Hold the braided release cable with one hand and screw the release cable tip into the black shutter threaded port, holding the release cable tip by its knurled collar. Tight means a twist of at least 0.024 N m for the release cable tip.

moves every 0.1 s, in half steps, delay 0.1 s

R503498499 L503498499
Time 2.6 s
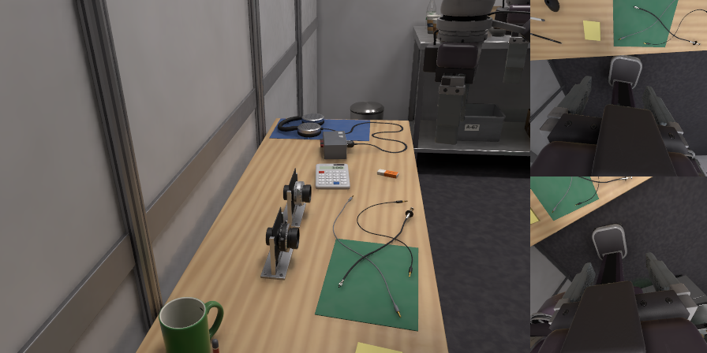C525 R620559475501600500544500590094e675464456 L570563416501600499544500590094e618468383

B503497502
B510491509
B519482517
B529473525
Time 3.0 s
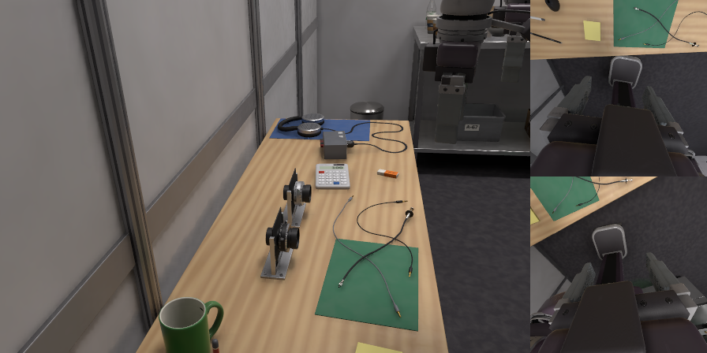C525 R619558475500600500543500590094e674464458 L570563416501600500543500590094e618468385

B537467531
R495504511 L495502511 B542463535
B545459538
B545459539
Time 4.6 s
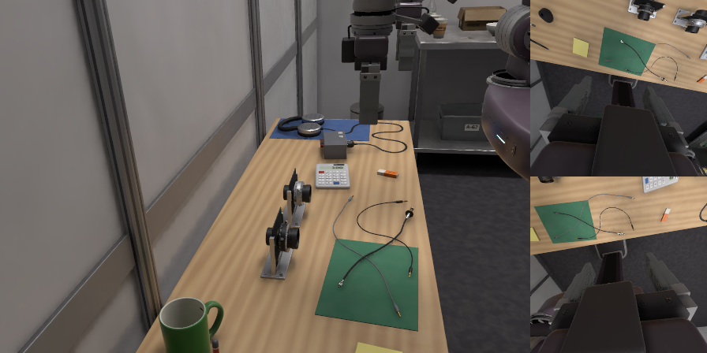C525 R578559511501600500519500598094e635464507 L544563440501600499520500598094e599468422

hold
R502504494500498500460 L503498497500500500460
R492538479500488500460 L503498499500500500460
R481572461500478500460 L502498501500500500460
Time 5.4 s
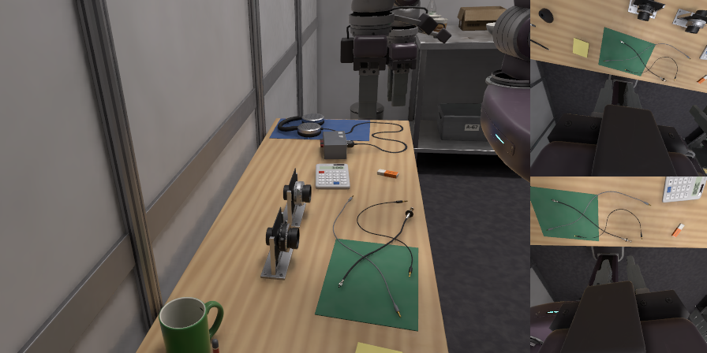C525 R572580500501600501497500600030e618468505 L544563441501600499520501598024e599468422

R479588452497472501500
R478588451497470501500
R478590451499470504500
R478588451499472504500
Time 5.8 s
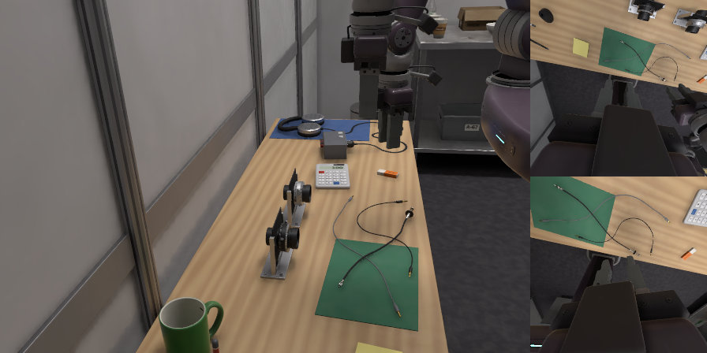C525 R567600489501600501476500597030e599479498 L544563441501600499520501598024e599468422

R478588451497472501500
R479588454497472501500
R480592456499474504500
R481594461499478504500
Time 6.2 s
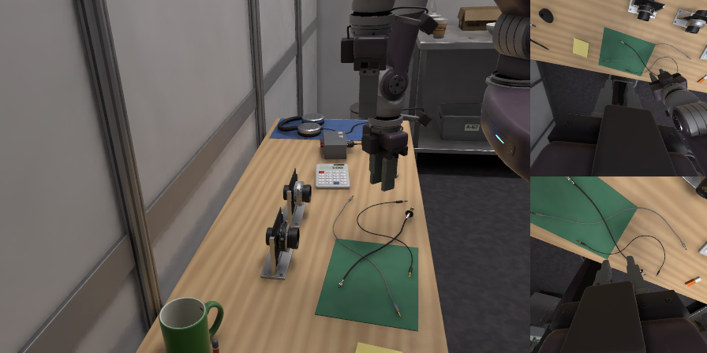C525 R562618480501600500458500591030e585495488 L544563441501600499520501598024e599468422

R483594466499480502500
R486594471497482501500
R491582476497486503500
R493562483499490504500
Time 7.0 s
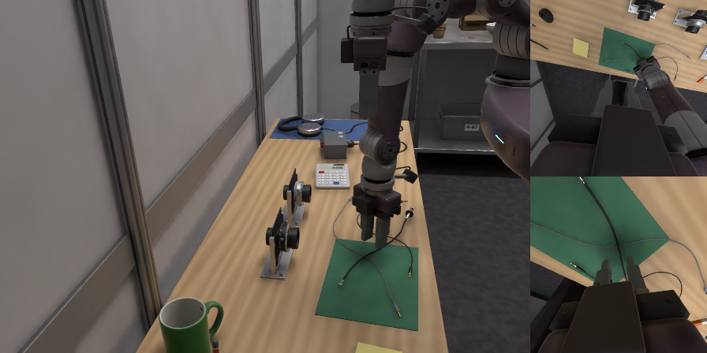C525 R557648470500600500441500580030e574523477 L544563440501600499520500598024e599468422

hold
hold
R502498501
L504496501
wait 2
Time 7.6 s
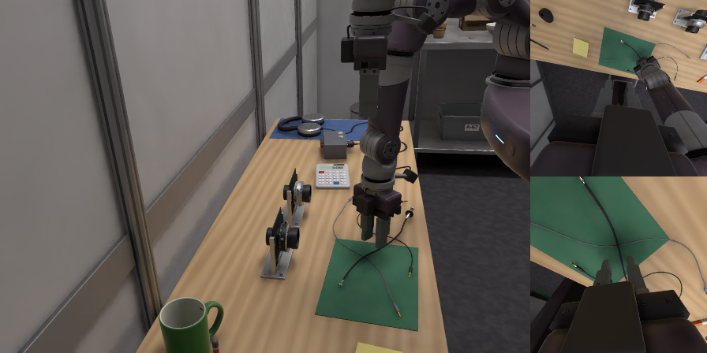C525 R557647470500600500441500580030e574522477 L544563441501600499520500598024e599468422

hold
R503516503500498500488
R505534506500496500500
R505534506
R501526503
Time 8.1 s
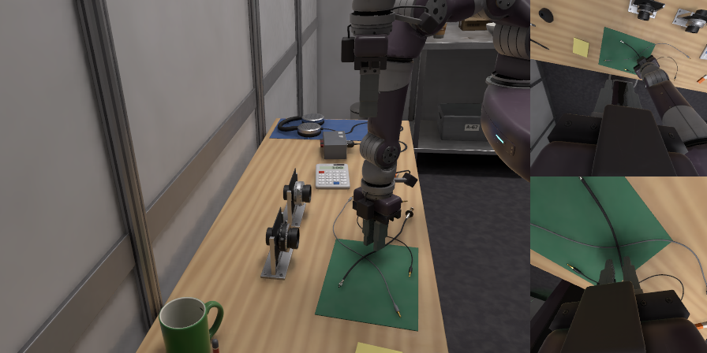C525 R558650470500600500440500580018e573526477 L544563441501600499520500598024e599468422

R502518501
R502514501
hold
hold
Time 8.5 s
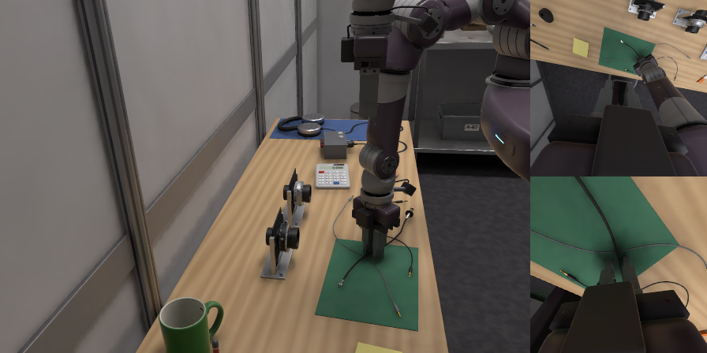C525 R558656470500600500439500579018e572530477 L544563441501600499520500598024e599467422

hold
R502504501500500500482
hold
R502504501499500502500
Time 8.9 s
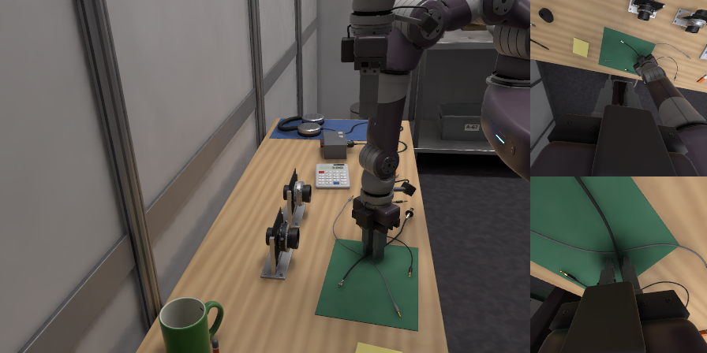C525 R557656470500600500439500579018e572531477 L544563441501600499520500598024e599468422

R500498500500500500505
hold
hold
hold
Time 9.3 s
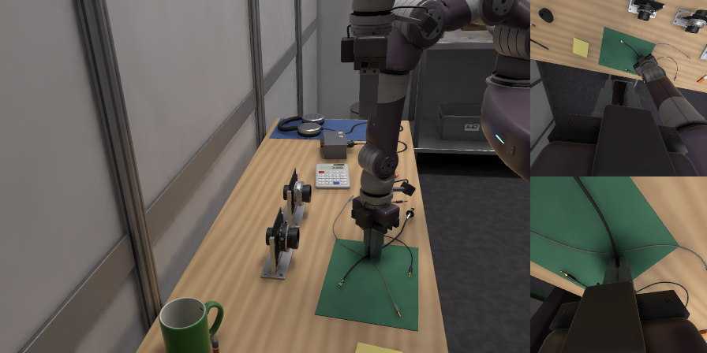C525 R557656470501600500439500579006e572531477 L544563441501600499520500598024e599468422

hold
R504498501500500500494
R502500501
hold
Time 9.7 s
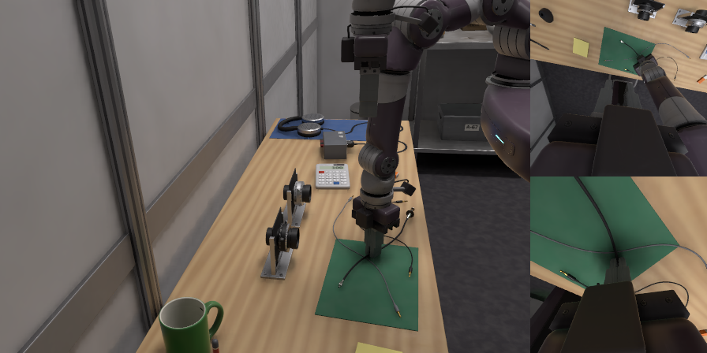C525 R557656470501600500439500579003e572530477 L544563441501600499520500598024e599468422

hold
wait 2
R494460505500498500500
R489420509500496500500
R488404511
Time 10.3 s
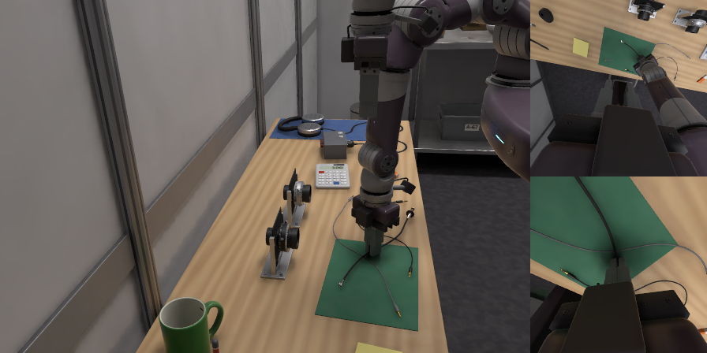C525 R557653471500600500439500579003e572527478 L544563441501600499520500598024e599468422

R488404513503496499500
R488404513503496499500
R488404511503496499500
R486404510503496499500
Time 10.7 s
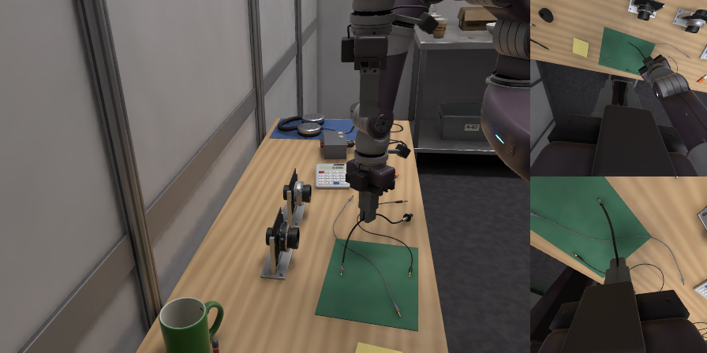C525 R554634473500600501437500577003e577509482 L544563441501600499520500598024e599468422

R486406512501496498500
R483406516501494498500
R478412518503492497500
R459428529506488495500
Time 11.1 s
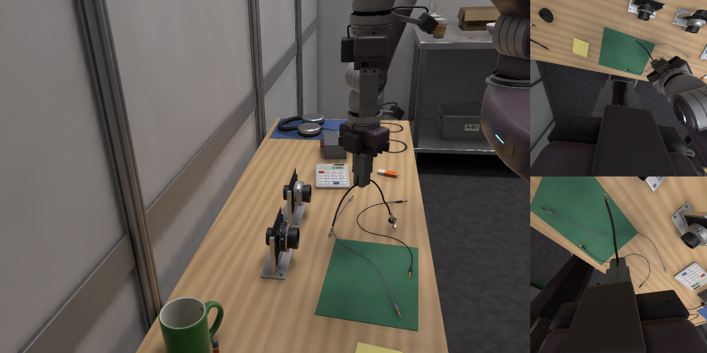C525 R550611475501600501434500575003e584495487 L544563441501600499520500598024e599468422

R441450542506484495500
R428476551505482497500
R425494552505480497500
R430500549505482497500
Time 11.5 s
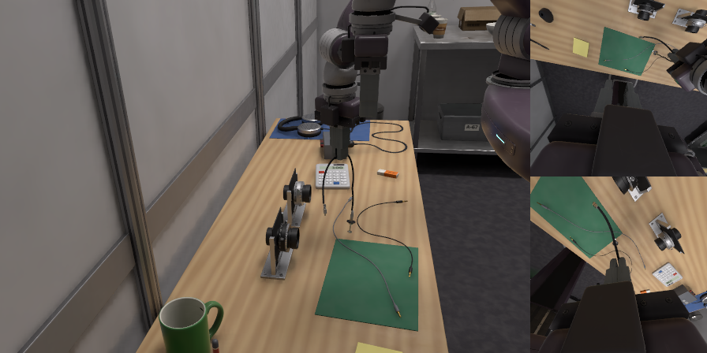C525 R537600483504600504426500567003e582493493 L544563441501600499520500598024e599468422

R438500544504484499500
R452500533504486499500
R467500525504490499500
R483500514502494501500
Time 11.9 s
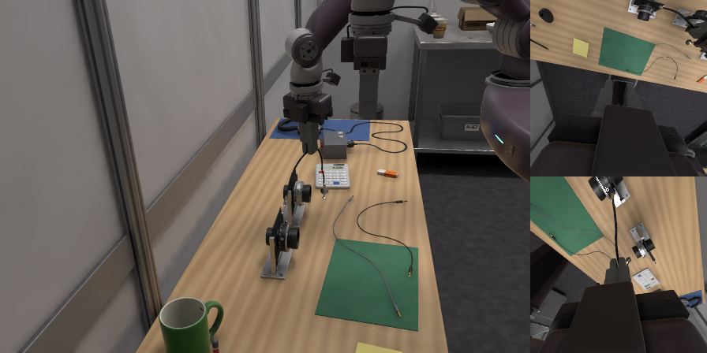C525 R523600492506600508418501557003e574501497 L544563441501600499520500598024e599467422

hold
R502498501
hold
hold
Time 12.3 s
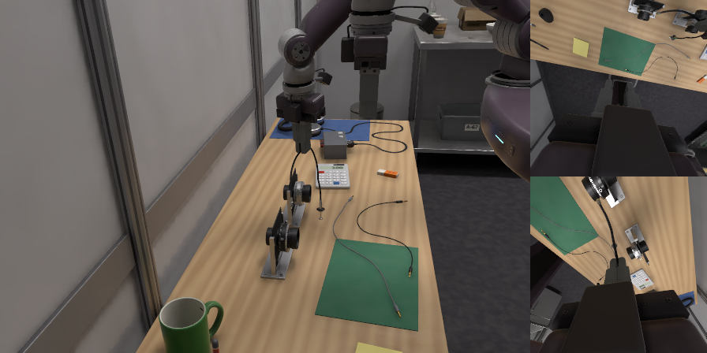C525 R520601494506599508416500555003e573503497 L544563441501600499520500598024e599467422

hold
hold
L502500501
L498506508501502503500
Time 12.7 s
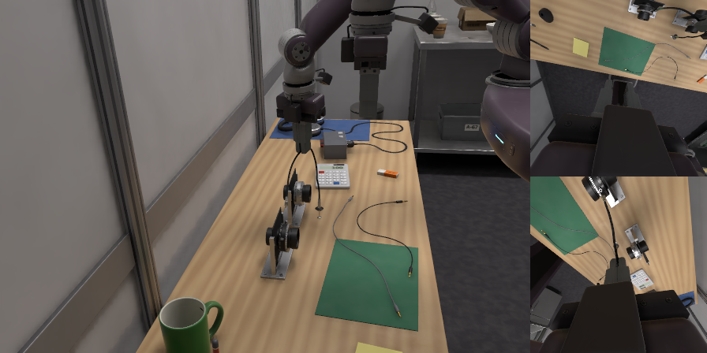C525 R520601494506599509416500555003e573503497 L544563441501600499520500598024e599467422

L487516521505504506500
L476530537509506511500
L465546552512510516500
L457558564514512521500
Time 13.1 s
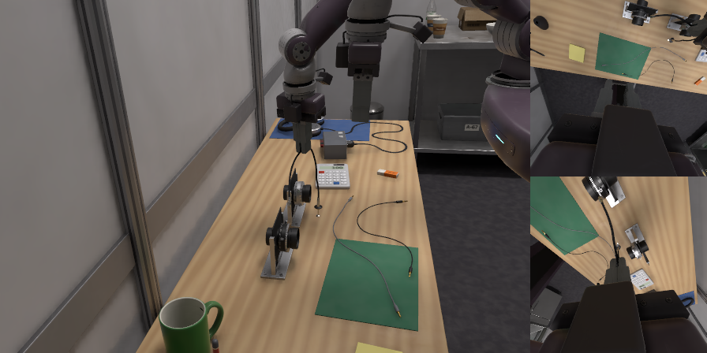C525 R520601494506599509416500555003e573503497 L541567445497600503522498597024e596469424

L454568574517512526500
L451576577518512531500
L453580577517512534500
L457580572515510540500
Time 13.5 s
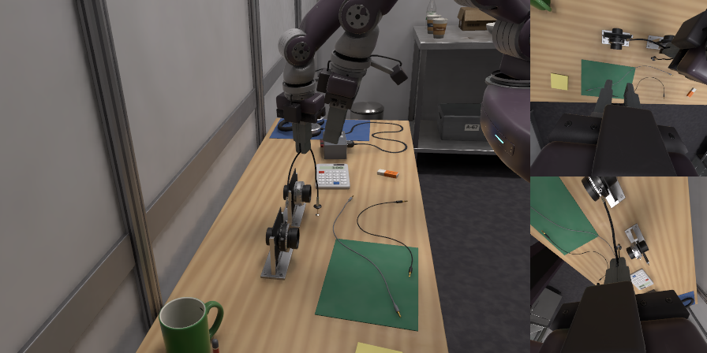C525 R520601494506599509416500555003e573503497 L531580458483598513531493595024e585476431

Re498500499 L463580564512510543500e465568552
Re498498499 L471576552507508546500e471576552
Re497500501 L479568540502506549500e478578556
Re497500501 L489558522497506549500e483578553
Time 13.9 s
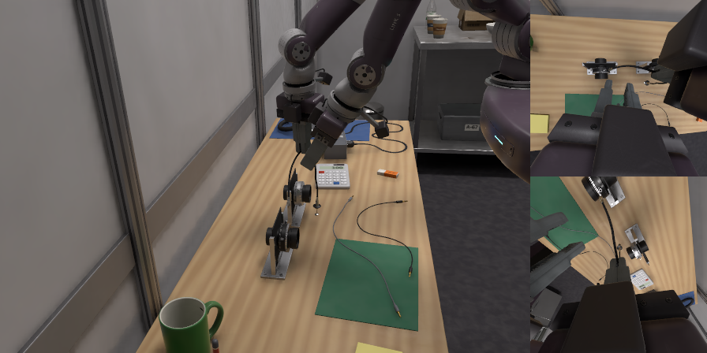C525 R520601494506599509416500555003e573502497 L521599472457588523540496592024e576490443

Re497500501 L498548506493506548500e490578547
L506538494491506548500
L513528485488506545500
L516516482488506540500
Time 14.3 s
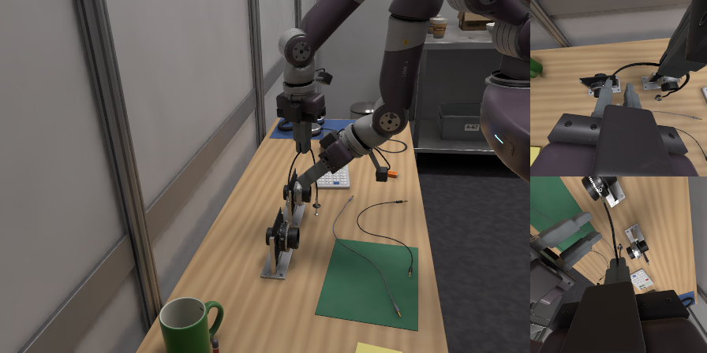C525 R520601494506599508416500555003e573502497 L519613476428566522543517589024e574507454

L519508481487504536500
L518504483489504530500
L515500486491504522500
L511498491496502513500
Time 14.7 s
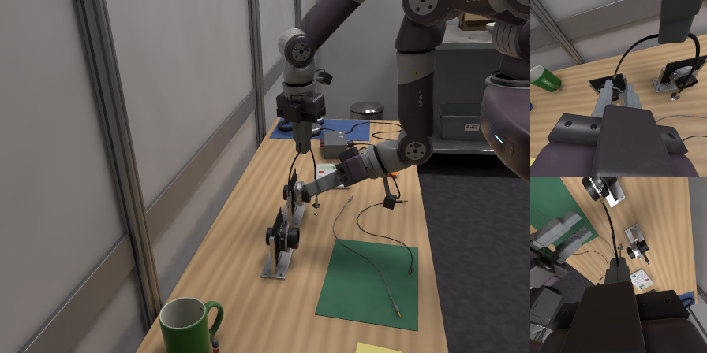C525 R520601494506599508416500555003e573502497 L522615473415549520540535585024e575519460

L506498495498500506500
hold
hold
hold
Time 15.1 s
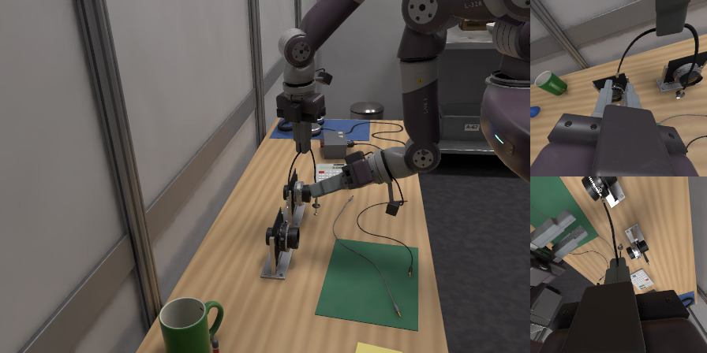C525 R520601494506599508416500555003e573502497 L524615471412543519538541583024e575521461

L489504503
L475512507
L469514507
L471512506
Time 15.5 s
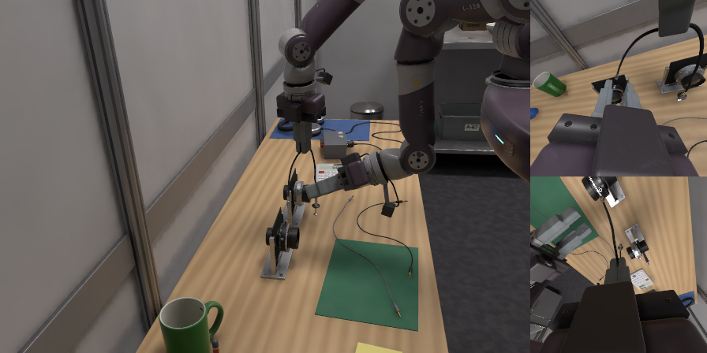C525 R520601494506599508416500555003e573502497 L521617472412543519538541583024e574523460

L484506503
hold
hold
hold
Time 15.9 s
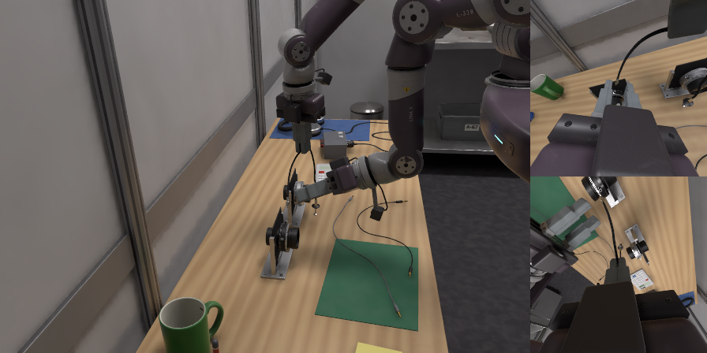C525 R520601494506599508416500555003e573502497 L516619473412543519538541583024e571525459

L501498503502488507500
L500498506503476511500
L504498508502470513500
L504498508502470513500
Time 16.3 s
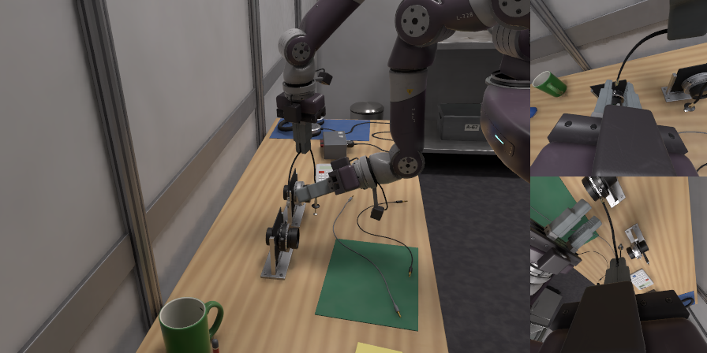C525 R520601494506599509416500555003e573502497 L516619473409540514531542585024e574527463

L505498506504470514500
L503498505504470514500
L503500505502470513500
L501500504502470513500
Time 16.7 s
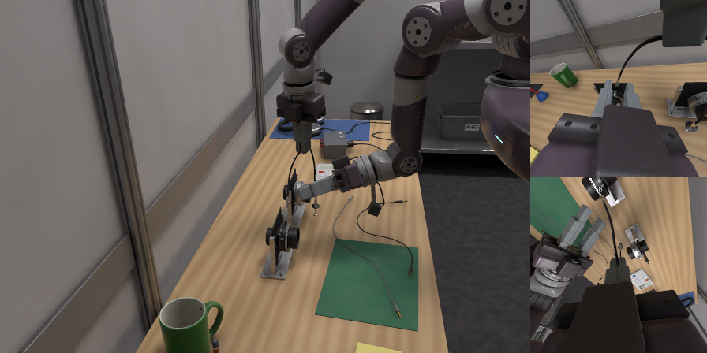C525 R520601494506599508416500555003e573502497 L516619475405528491504542591024e579534471

L501500504504470514500
L501500504504470514500
L499500504502472513500
L499500504502472513500
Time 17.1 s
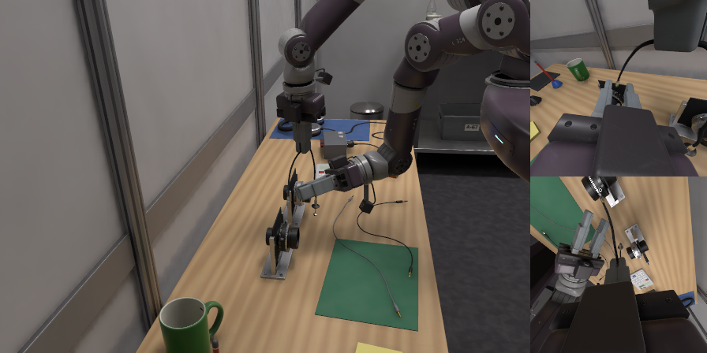C525 R520601494506599508416500555003e573502497 L516619476407519469478539590024e582542476

L499500502504472514500
L499500502503474511500
L500500500502484507500
hold
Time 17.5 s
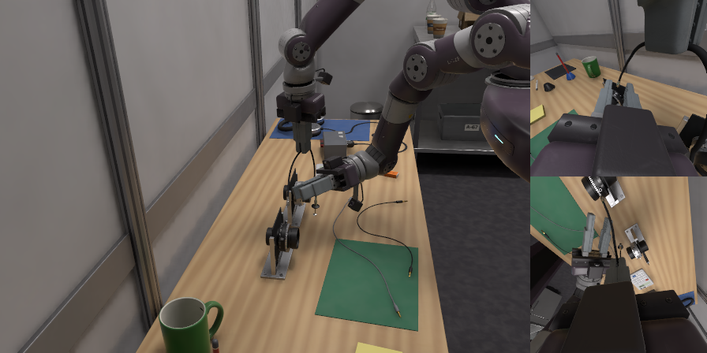C525 R520601494506599508416500555003e573502497 L515619477413511452458535584024e583552479

hold
L503498499500500500500
hold
hold
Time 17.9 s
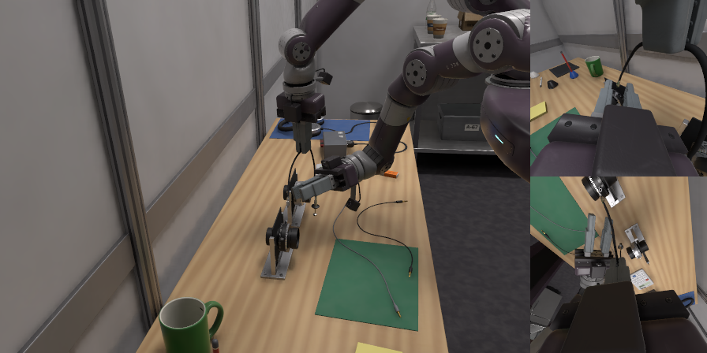C525 R520601494506599508416500555003e573502497 L515620477415510448454533582024e583554479

hold
hold
L501498496
hold
hold
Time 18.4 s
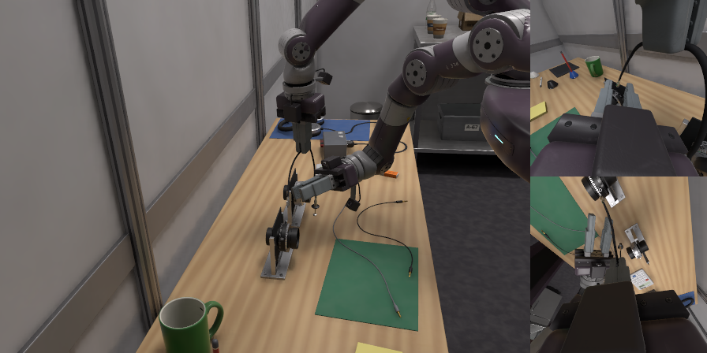C525 R520601494506599508416500555003e573502497 L515620477415510448454533582024e583554479

hold
L490498493496498499500
L480500490493498496500
L480500490495498496500
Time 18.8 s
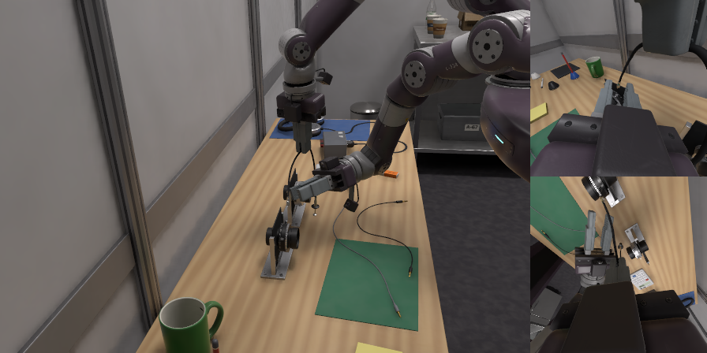C525 R520601494506599508416500555003e573502497 L513620476416510447453536581024e582554478

L484500491
L487500490
L490500491
L495498494
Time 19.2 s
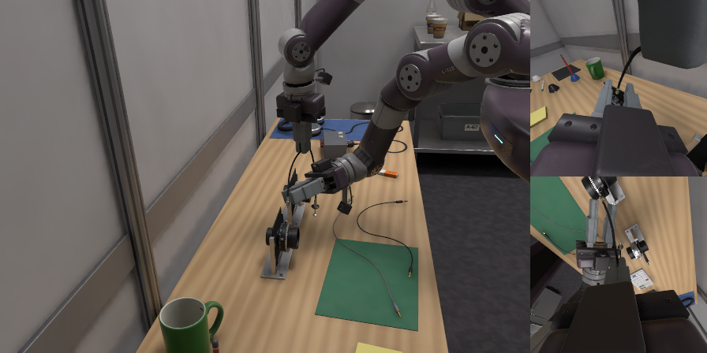C525 R520601494506599508416500555003e573502497 L509620474416510446453537580024e579555477

hold
hold
hold
L503498499500500500476
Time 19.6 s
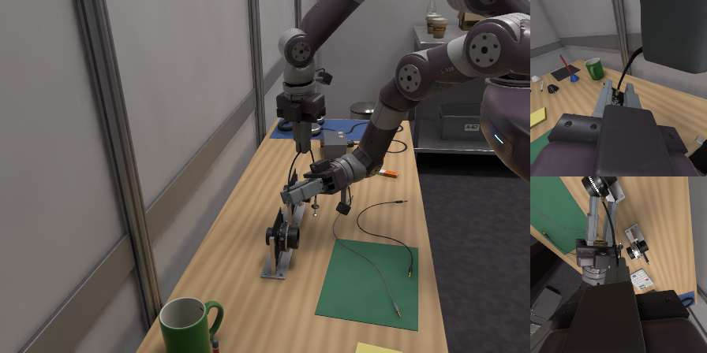C525 R520601494506599508416500555003e573502497 L509620473416510446453537580024e579555476

hold
hold
hold
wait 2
R499508496 L499508496501502503500
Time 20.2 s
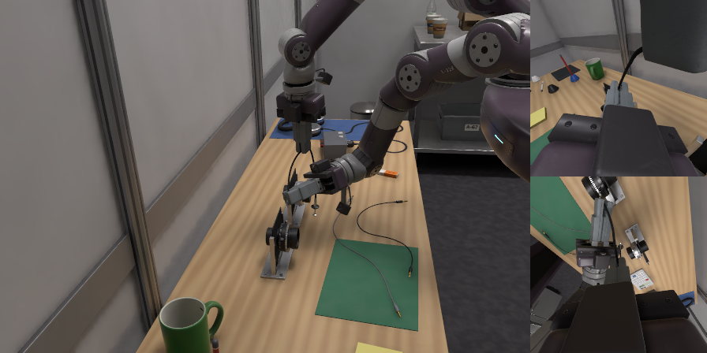C525 R520601494506599508416500555003e573502497 L509620473416510446453537580006e579555476

R499516491 L499516491505502504500
R497518491 L499518489505502504500
R499516491 L499516491504502501500
R500514492 L499512491
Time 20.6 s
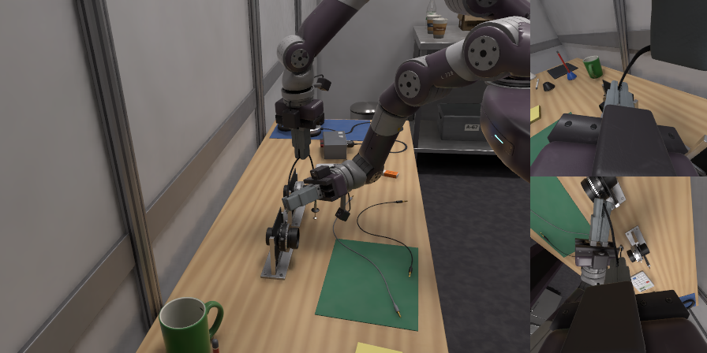C525 R520604493506599508416500555003e571504496 L508623472415509447453534581006e578558475

R500510494 L500510494502500501500
R501504496 L501506496
hold
hold
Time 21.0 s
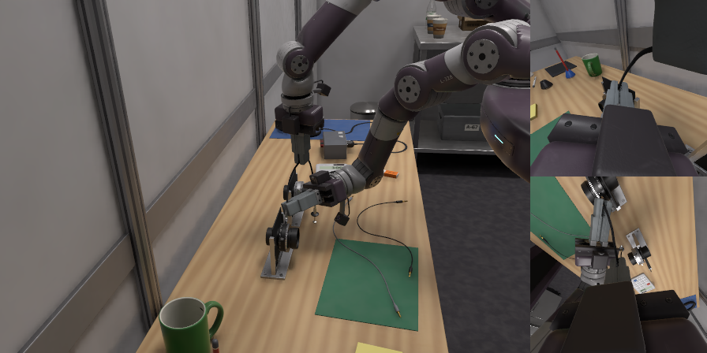C525 R519606492506599508416500555003e570506496 L508626471415510448453533582006e578560475

hold
hold
hold
R503498497
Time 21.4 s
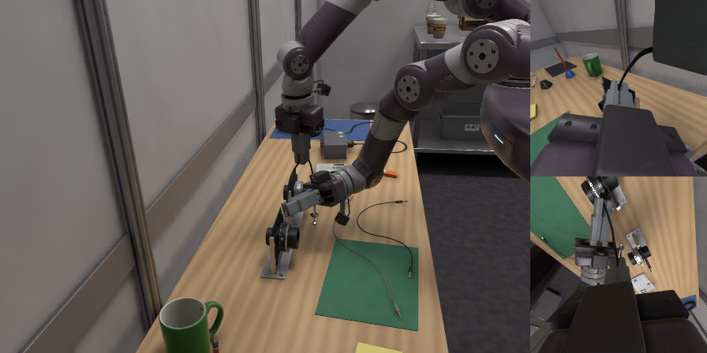C525 R519606492506599508416500555003e570506496 L508626471415510448453533582006e578560475

L503498499
hold
hold
hold
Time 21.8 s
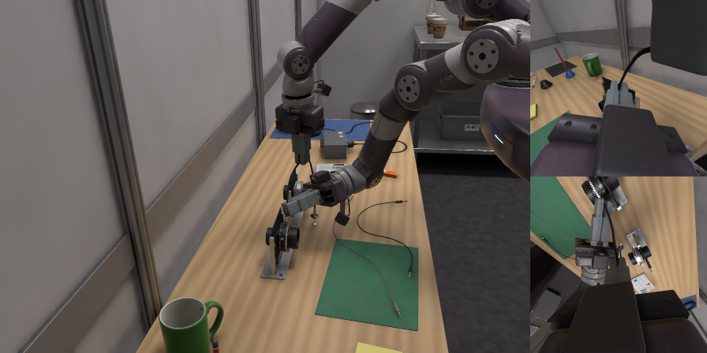C525 R520606492506599508416500555003e571506495 L508626471415510448453533582006e578560475

hold
R501498498 L501500498
R499500496 L499500496
R499502496 L499502496
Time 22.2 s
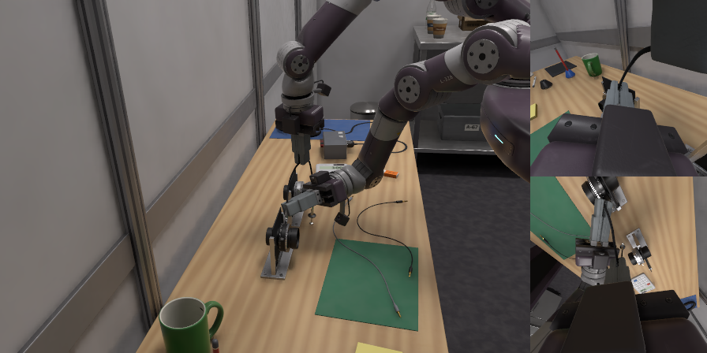C525 R519606492506599508416500555003e570506495 L508626471415510448453533582006e578560474

R501502496 L501502496
R505502497 L503500499
R506500500 L504500499
R506500502 L506500500
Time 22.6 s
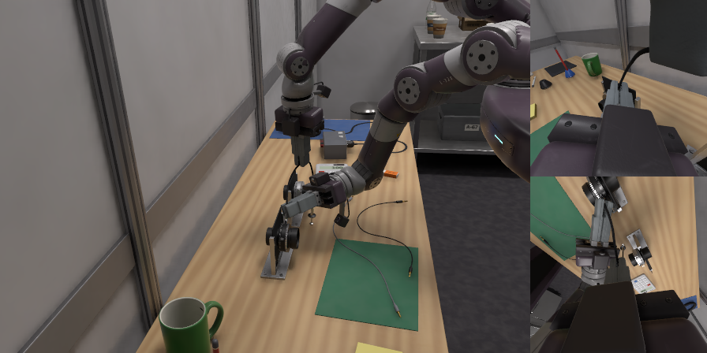C525 R519607491506599508416500555003e570507495 L508627471415510448453533582006e578561474

R506500502 L506500500
hold
L503500499
R501500498 L501500498
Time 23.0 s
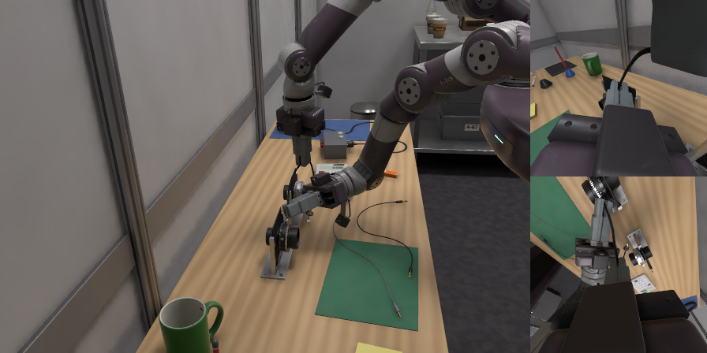C525 R520607491506599508416500555003e570507495 L508627471415510448453533582006e578561474

R499500496 L499502496
R497500495
L497502495
hold
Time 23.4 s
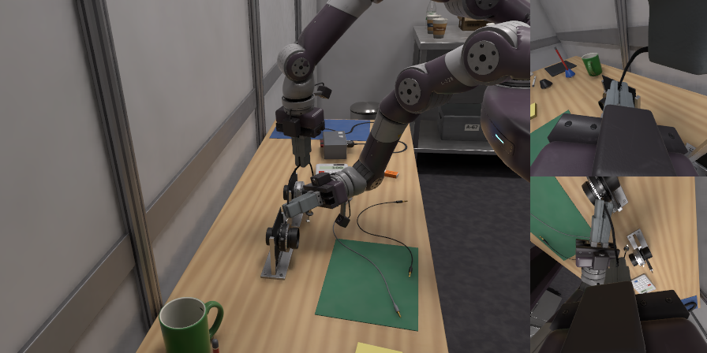C525 R520608491506599508416500555003e570507495 L508627471415509448453533582006e578561474

hold
hold
hold
R501500496
hold
